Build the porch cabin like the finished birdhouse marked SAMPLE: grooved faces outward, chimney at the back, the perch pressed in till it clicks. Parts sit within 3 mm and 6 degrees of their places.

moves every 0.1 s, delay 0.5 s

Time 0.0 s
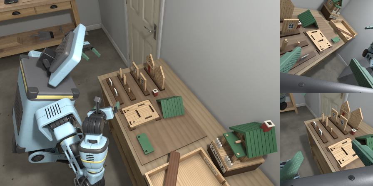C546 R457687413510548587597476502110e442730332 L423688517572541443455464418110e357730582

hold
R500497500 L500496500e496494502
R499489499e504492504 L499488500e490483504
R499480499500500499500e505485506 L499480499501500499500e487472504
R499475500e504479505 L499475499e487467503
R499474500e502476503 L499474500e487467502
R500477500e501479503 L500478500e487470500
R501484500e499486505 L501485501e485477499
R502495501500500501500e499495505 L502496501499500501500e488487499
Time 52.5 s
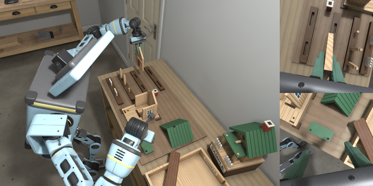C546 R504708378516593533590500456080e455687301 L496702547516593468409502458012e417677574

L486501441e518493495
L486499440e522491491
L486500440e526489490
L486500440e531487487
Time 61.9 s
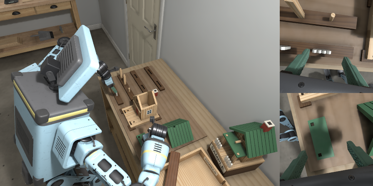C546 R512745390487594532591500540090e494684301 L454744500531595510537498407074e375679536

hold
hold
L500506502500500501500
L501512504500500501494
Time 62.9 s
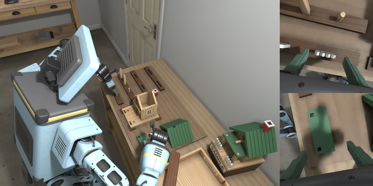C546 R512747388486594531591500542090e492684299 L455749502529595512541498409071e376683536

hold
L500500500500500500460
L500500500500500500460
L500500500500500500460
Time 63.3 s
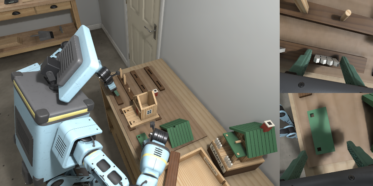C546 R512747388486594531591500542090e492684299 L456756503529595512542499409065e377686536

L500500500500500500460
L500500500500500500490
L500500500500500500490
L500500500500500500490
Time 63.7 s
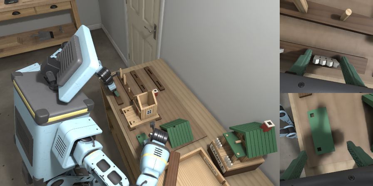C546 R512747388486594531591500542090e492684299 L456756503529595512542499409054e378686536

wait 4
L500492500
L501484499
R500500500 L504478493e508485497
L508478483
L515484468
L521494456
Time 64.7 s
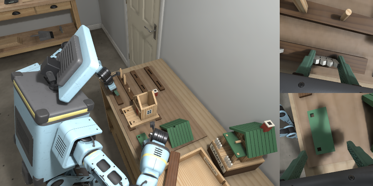C546 R512747388486594531591500542090e492684299 L456756503529595512542499409049e377686536

L523500450
L524500449e547499475
L523499449
L523499450
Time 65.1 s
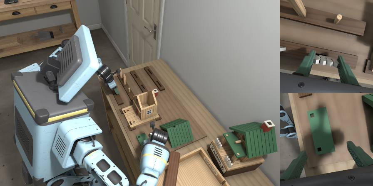C546 R512747388486594531591500542090e492684300 L458747498530595512542498409049e383681534

L523500450
L523499450
L523499450e535500461
L522500452
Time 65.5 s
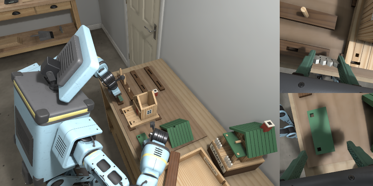C546 R512747388486594531591500542090e492684300 L468746477529595512542499409049e403681523

L519501456
L516503463
L511506477
L505510489
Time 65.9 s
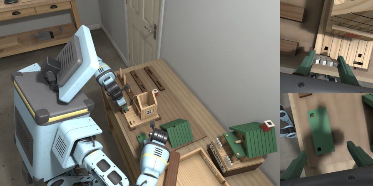C546 R512747388486594531591500542090e492684300 L478746455529595512542499409049e420683507

L501509496
hold
hold
hold
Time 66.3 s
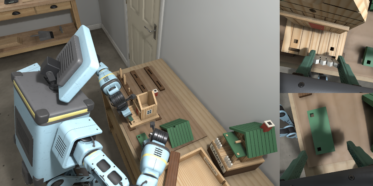C546 R512747388486594531591500542090e492684300 L485747437529595512541499409049e428684493

L500500501
L500502502
L500503502
L499504502
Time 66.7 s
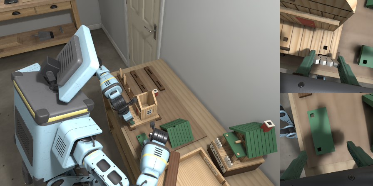C546 R512747388486594531591500542090e492684300 L486750435529595512541499409049e429686492

L499504502
L500505501
L500505500
L500505500
L500505500
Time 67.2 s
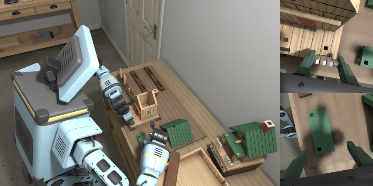C546 R512747388486594531591500542090e492684300 L486751436529595512541499409049e428686492

L500507500
L500507500
L500505500
L500504500
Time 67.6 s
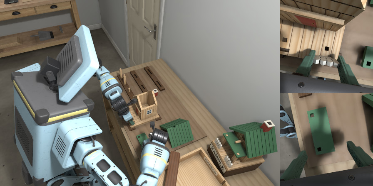C546 R512747388486594531591500542090e492684300 L486753436529595512542499409049e428687492

hold
hold
L500500500500500500515
hold
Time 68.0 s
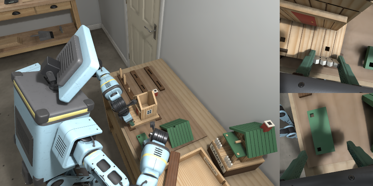C546 R512747388486594531591500542090e492684300 L486755437529595512542499409049e428689492

hold
hold
hold
hold
L498492499
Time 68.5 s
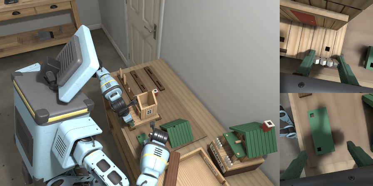C546 R512747388486594531591500542090e492684300 L486756437529595512542499409057e428689492

L495482499
L490472502
L484468508
L480477525e483482528
L478491543e474488538
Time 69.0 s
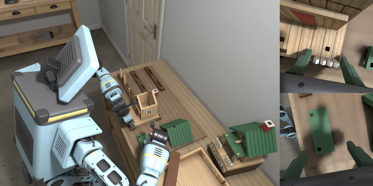C546 R512747388486594531591500542090e492684300 L485755436529595512542499409064e428689492

L476499552
L476500553500500501504
L476501552
L477500551500500500504
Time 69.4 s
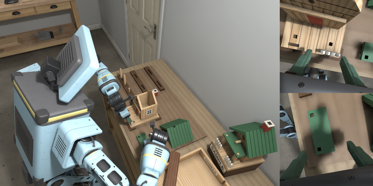C546 R512747388486594531591500542090e492684299 L479743441529595512541499409064e425681499

L477500552
L476501552e453497529
L476501552e452496525
L477500552501499501504
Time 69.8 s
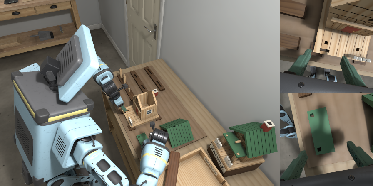C546 R512747388486594531591500542090e492684299 L469743463529595512541499409068e409680518

L477500552
L477500552
L476502552
L476503551500500500500e454501507
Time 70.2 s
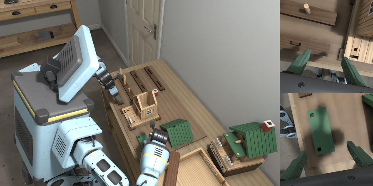C546 R512747388486594531591500542090e492684299 L459743486530595512541498409070e389679531

L478505547e459501504
L481507541e466503502
L486508531e478504500
L491506522
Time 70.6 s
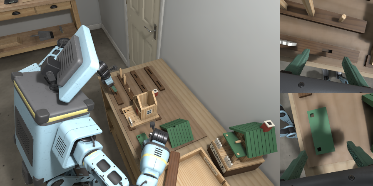C546 R512747388486594531591500542090e492684299 L450743508529595512542499409074e368681538

L496502512
hold
hold
hold
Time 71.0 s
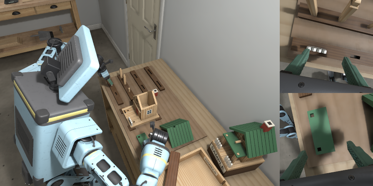C546 R512747388486594531591500542090e492684299 L442746526529595512542499409074e353682540

hold
L502505500
L504511501500500500496
L506517502
L507518503500500500494
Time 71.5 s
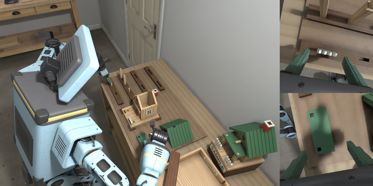C546 R512747388486594531591500542090e492684300 L441746529529595512542499409074e351682539

L506516502
L504512501
L501507500
hold
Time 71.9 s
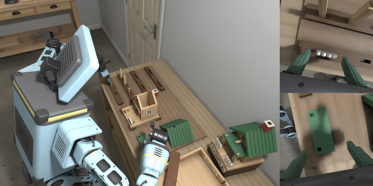C546 R512747388486594531591500542090e492684300 L442750530529595512542499409070e353684540

hold
L500500500500500500460
L500500501500500500460
L500500501500500500460
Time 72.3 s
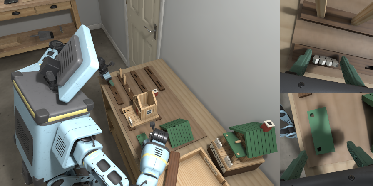C546 R512747388486594531591500542090e492684300 L444755530529595512542499409065e356686539

L500500500500500500460
L500500500500500500490
L500500500500500500490
L500500500500500500490
hold
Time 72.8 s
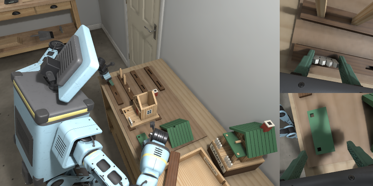C546 R512747388486594531591500542090e492684300 L444756530529595512542499409050e356686539

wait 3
L500492500
L501483499
L505477491e505488500
L509478480e512487500
L516486466e524492499
L521495454e535497497
L524500449e543499494
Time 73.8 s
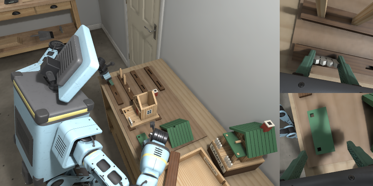C546 R512747388486594531591500542090e492684300 L444753530529595512542499409049e355685539

L524501448e546500491
L523501448e547500488
L523500448e547500485
L524500449e547501481
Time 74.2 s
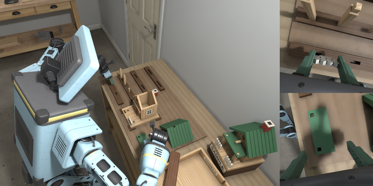C546 R512747388486594531591500542090e492684299 L449746519529595512542499409049e365681539

L524500449e547502477
L524500449e546502474
L523501449e545502471
L520501454
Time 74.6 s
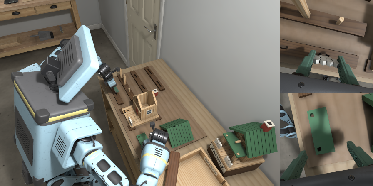C546 R512747388486594531591500542090e492684300 L459746497529595513542499409049e385681533

L517501462499500500500
L511507476
L506512488
L502509496500501500500
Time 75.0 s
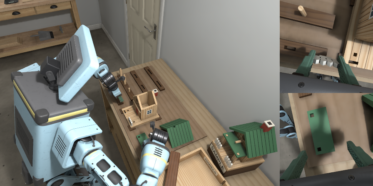C546 R512747388486594531591500542090e492684300 L469747475528595512542499409049e405682522

hold
hold
hold
L500502500
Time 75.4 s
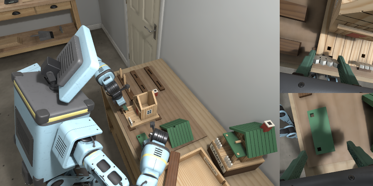C546 R512747388486594531591500542090e492684299 L474748461528595512542499409049e413684514

L500503500501500500500
L500505500
L500505500
L500506499
L500505499
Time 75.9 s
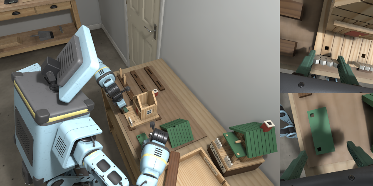C546 R512747388486594531591500542090e492684299 L475750460528595512541499409049e414685513

L500506500
L500505500
L500505500
L500505500
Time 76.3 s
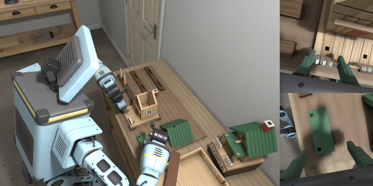C546 R512747388486594531591500542090e492684299 L475752460528595513541500409049e415686513

hold
hold
hold
hold
